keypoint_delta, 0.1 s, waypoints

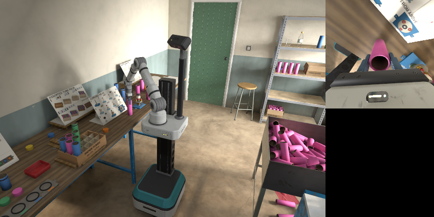R -346 907 2029, 0 100 0, -36 0 93, 53. Base. Camera 1057, 1 43 90, 100 -1 0

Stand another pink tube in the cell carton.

R500422500499501506501501497 B500500500
